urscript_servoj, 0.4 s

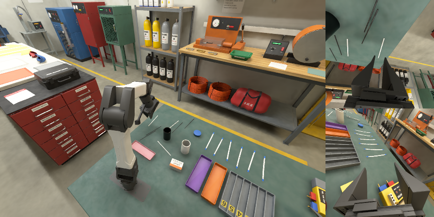R joints -54 18 126 67 20 22, 311 -364 114, 66 69 -30, 71 -43 56, 75. L joints -20 8 105 45 83 -20, 399 415 83, 39 1 -92, 2 100 2, 24. Camera -86 42 656, 67 38 -64, 49 -87 0
servoj([-0.9424, 0.3115, 2.1962, 1.1657, 0.3547, 0.3870]) # right
rq_move(0) # right
servoj([-0.3458, 0.1347, 1.8392, 0.7831, 1.4446, -0.3440]) # left
rq_move(172) # left

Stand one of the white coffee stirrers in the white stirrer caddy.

servoj([-0.3559, 0.2246, 1.7488, 0.8385, 1.4374, -0.3593]) # left
